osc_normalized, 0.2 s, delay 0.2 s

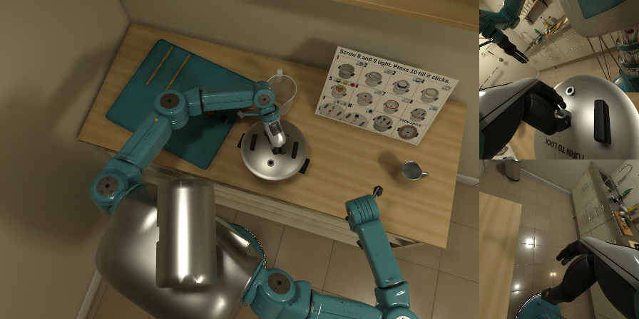R 330 -382 237, 14 27 -95, -41 -86 -30, 66, tips 15 7 124, 21 88 125, 4 88 125. L 461 -20 187, 0 0 -100, 49 87 0, 19, tips 15 -29 124, 23 -62 125, 6 -63 125. Base. Camera 60 -190 1395, 23 19 -95, 51 -86 -5

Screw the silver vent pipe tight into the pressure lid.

[0.000, 0.000, 0.000, 0.000, 0.000, 0.000, -0.37, 0.000, 0.000, 0.000, 0.000, 0.000, 0.000, 0.000, 0.000, 0.000, 0.000, 0.000, 0.000, 0.000, 0.000, 0.000, 0.36, 0.000, 0.000, 0.000, 0.000, -0.007, 0.000, 0.006, -0.002, 0.003, 0.000, 0.000, 0.000]
